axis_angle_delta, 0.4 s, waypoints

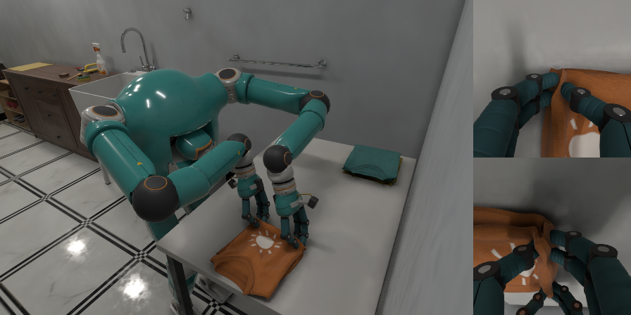R 419 10 812, 35 -4 -94, -11 99 -8, 3, tips 0 -17 145, 12 4 146, -12 2 147. L 549 20 813, 35 -4 -94, 9 -99 8, 1, tips 0 17 145, 12 -1 146, -12 -2 146. Base. Camera 862 -471 1408, -64 59 -50, 70 71 -6

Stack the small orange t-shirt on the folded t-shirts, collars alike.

right position: 0.2 -0.6 3.4; rotation: 1.00 -0.09 0.00 2.0; gripper: 0.0; thumb: 0.0 1.7 -0.6; index: 0.0 -1.1 -0.5; middle: 0.0 -1.4 -0.7
left position: 0.1 -0.6 3.5; rotation: 0.96 0.18 -0.23 1.9; gripper: 0.0; thumb: 0.0 -3.3 -1.9; index: 0.0 2.6 -1.7; middle: 0.0 2.4 -1.5
base: 0.0 0.0 0.0
